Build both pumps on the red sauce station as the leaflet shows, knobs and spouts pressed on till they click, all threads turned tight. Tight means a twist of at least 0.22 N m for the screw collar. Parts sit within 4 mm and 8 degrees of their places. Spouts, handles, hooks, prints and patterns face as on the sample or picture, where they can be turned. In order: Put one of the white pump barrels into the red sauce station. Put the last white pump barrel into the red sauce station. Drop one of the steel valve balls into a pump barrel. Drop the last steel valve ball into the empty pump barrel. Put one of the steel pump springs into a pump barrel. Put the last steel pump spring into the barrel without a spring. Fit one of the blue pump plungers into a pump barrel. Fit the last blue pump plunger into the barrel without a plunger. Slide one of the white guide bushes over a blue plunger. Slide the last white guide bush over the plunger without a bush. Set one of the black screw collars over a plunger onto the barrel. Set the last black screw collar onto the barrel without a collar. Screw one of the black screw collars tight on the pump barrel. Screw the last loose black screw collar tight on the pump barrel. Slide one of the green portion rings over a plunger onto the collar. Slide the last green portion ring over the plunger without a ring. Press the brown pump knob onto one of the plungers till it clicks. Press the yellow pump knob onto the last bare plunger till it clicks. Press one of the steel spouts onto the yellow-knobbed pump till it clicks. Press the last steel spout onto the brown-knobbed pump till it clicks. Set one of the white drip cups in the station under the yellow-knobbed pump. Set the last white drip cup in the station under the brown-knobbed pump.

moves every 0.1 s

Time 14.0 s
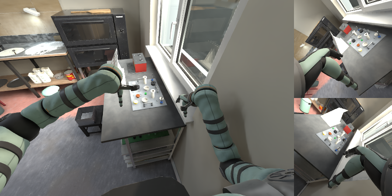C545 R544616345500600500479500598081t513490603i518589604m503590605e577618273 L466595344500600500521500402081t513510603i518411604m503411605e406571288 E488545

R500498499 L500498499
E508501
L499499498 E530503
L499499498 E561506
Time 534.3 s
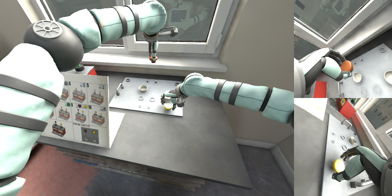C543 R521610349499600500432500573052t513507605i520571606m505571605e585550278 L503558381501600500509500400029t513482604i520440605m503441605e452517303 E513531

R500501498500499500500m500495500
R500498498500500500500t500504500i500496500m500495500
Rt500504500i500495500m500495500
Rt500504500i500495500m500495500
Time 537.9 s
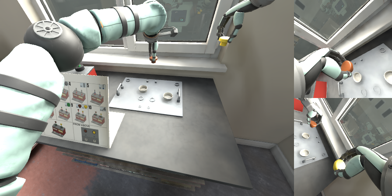C543 R567533359499600500476500597030t513517604i520559605m504560605e587514269 L503558381501600500509500400029t513482604i520440605m503442605e452517303 E513531

Lt503460481i497524491m502519491
R499499498500501500500
R498499498
Lm501519492
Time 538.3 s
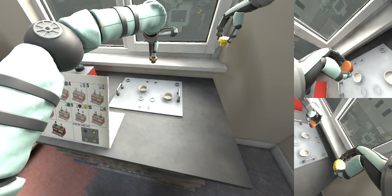C543 R567533359499600500477500597031t513516604i520559605m506560605e587514269 L503558381501600500509500400030t511483604i519440605m505441605e452517303 E513531

hold
hold
Li498523492m498518493 B498500500
B492499498
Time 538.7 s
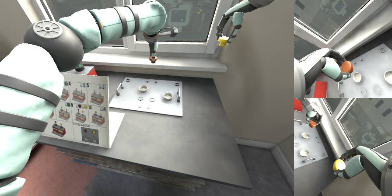C543 R567533359500600500477500597031t513516604i520559605m506560605e586514268 L503558381501600500509500400030t509483604i519441605m507440605e452517303 E513531

B482498496
Lt508460482m499520492 B472498495
B464497494
B456497492
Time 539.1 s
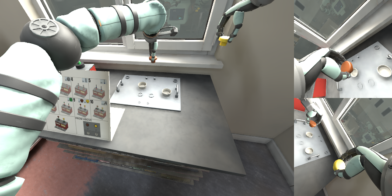C543 R567533358500600499476500597031t513516604i520559605m506560605e587513264 L503558380501600500509500400029t509483604i520441605m505440605e451516299 E513531

Lt509460482 B449496491
B444495490
B439495489
B435495488
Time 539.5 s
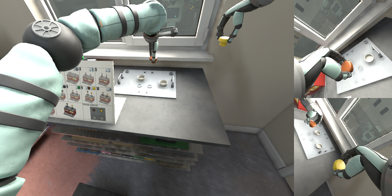C543 R567533359499600500477500597031t513516604i520559605m506560605e587513268 L503558381501600500509500400030t512483604i520440605m505441605e452516302 E513531

B433495487
B432495487
B433495488
B435495488
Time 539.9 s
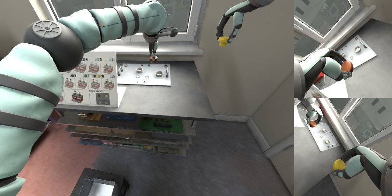C543 R567533359500600500477500597031t513516604i520559605m506560605e586514265 L503558381501600500509500400030t513483604i519440605m505441605e452517300 E513531

B438495489
B442496490
B447496490
B454496491
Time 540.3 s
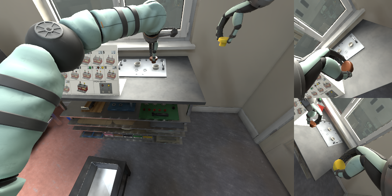C543 R567533359500600500477500597031t513516604i520559605m506560605e586514270 L503558382501600500509500400030t513483604i519440605m505441605e452517304 E513531

B463497493
B471498495
B479498496
B489499498
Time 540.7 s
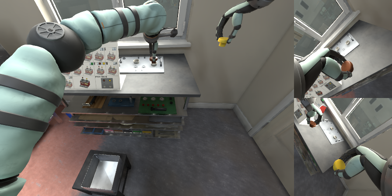C543 R567533360499600500477500597031t513516604i520559605m506560605e586514269 L503558382501600500509500400030t513483604i519440605m505441605e453518304 E513531

B496501499
B497505497
B494511493
B491517489
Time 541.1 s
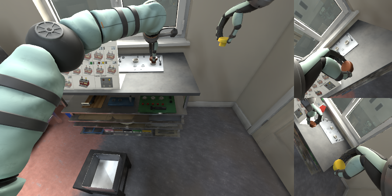C543 R567534359499600499477500597031t513516604i520559605m506560605e585514268 L503558381500600500509500400030t513483604i519440605m505441605e451517302 E513531

B487523486
B483529482
B480534479
B477539476
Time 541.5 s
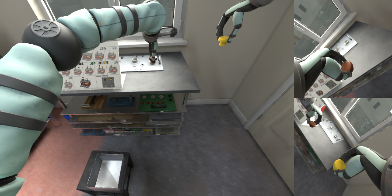C543 R567533359499600500477500597031t513516604i520559605m506560605e586514269 L503558381501600500509500400030t513483604i519440605m505441605e451517303 E513531

B475544472
B473548469
B471552468
B469555466
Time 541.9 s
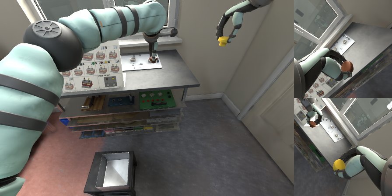C543 R567533359499600500476500597031t513516604i520559605m506560605e583514266 L503558381500600500509500400030t513483604i519440605m505441605e449517302 E513531

B468557464
B467560463
B466562462
B466562461
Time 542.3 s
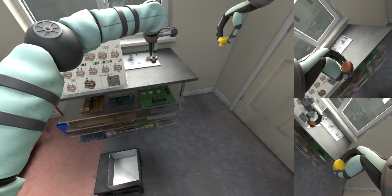C543 R567533359499600500476500597031t513516604i520559605m506560605e583514266 L503558381500600500509500400030t513483604i519440605m505441605e450517303 E513531

B465562461
B465561462
B466561463
B468559464
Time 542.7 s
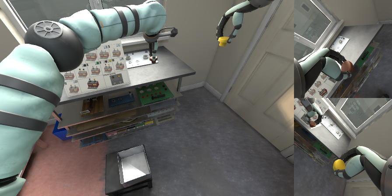C543 R567533359499600500477500597031t513516604i520559605m506560605e586514269 L503558381501600500509500400030t513483604i519440605m505441605e452517304 E513531

B469556465
B470554466
B472551468
B474546471
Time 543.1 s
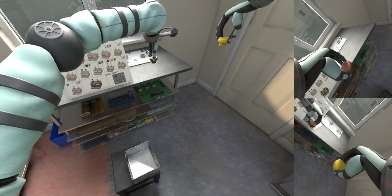C543 R567533359500600500477500597031t513516604i520559605m506560605e587514269 L503558382501600500509500400030t513483604i519440605m505441605e453517303 E513531

B476541474
B479537477
B482532480
B484526483
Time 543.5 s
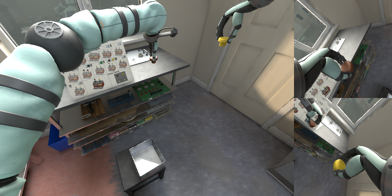C543 R567533359500600500477500597031t513516604i520559605m506560605e587514269 L503558382501600500509500400030t513483604i519440605m505441605e453517304 E513531

B488520487
Rt504531489i498485496 B492514491
B495509495
hold
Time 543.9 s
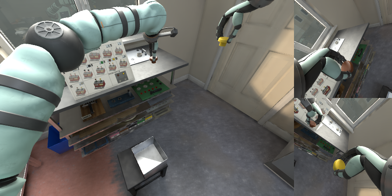C543 R567533359500600500477500597031t513516604i520559605m506560605e587514269 L503558382501600500509500400030t513483604i519440605m505441605e453517303 E513531

hold
hold
hold
hold
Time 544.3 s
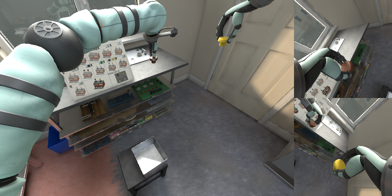C543 R567533359499600500477500597031t514516604i520559605m506560605e586514268 L503558381501600500509500400030t513483604i519440605m505441605e452517303 E513531

hold
hold
hold
hold
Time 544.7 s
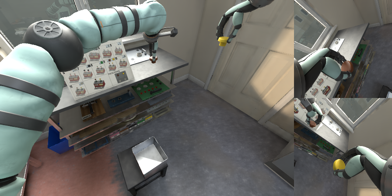C543 R567533359500600500477500597031t514516604i520559605m506560605e587514269 L503558381501600500509500400030t513483604i519440605m505441605e452517303 E513531

hold
B500501501
B500507505
B501517513
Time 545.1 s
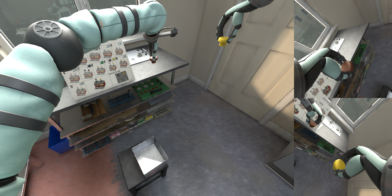C543 R567533359499600500477500597031t514516604i520559605m506560605e585514269 L503558381500600500509500400030t513483604i519440605m505441605e450517303 E513531

Lt506459481m500518492 B501528521
B501539529
B501548535
B501554540
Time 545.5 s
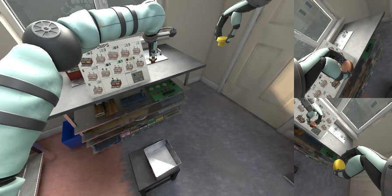C543 R566533359499600500476500597031t514516604i520559605m506560605e580514271 L502558382500600500509500400030t514483604i519440605m506441605e445517303 E513531

B501560545
B501563548
B501565549
Rt502531490 B500566550
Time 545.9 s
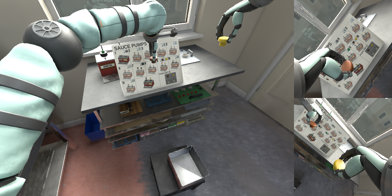C543 R567533359499600500477500597031t514516604i520559605m506560605e581514271 L503558381501600500509500400030t514483604i519440605m506441605e446517303 E513531

B500564549
B501561546
B501555542
B501548536
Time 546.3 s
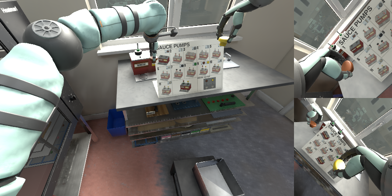C543 R567533359500600500477500597031t513516605i520559605m506560605e584514270 L503558381501600500509500400030t514483604i519440605m506441605e449516303 E513531

B501540530
B501530523
B501519515
B501509506
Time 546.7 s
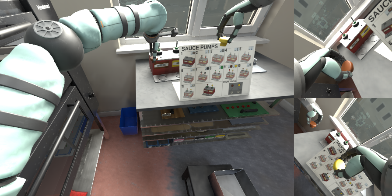C543 R568533359500600500477500597031t513516605i520559605m506560605e588514268 L504558381501600500509500400030t514483604i519440605m506441605e453517303 E513531

B503502501
B509500501
B517501501
B525503502
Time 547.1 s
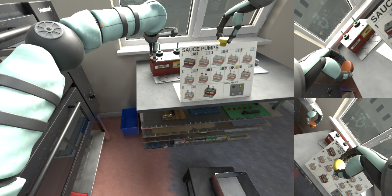C543 R567533360499600500477500597031t513516605i520559605m506560605e586514271 L503557382500600501509501400030t514483604i519440605m506441605e452517305 E513531

B532504503
B538505504
B544505504
B549505504
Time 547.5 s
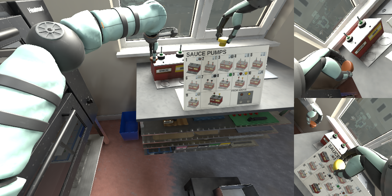C543 R567533359500600500477500597031t513516605i520559605m506560605e587514269 L503558382501600500509500400030t514483604i519440605m506441605e453517304 E513531

B553506505
B556507505
B557507505
B558507505
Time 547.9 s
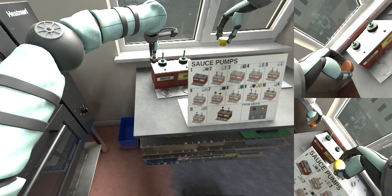C543 R567533359499600500477500597031t513516605i520559605m506560605e586514269 L503558382501600500509500400030t514483604i519440605m506441605e452517303 E513531

B558507506
B556506506
B554506505
Rt501531489 B551506504
